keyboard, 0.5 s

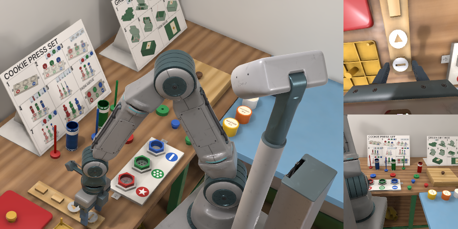R -58 1332 1059, 0 100 0, 52 0 85, 56. Base. Camera 1367, 9 65 75, 99 -13 0

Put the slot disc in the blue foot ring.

> a1 f3 x23
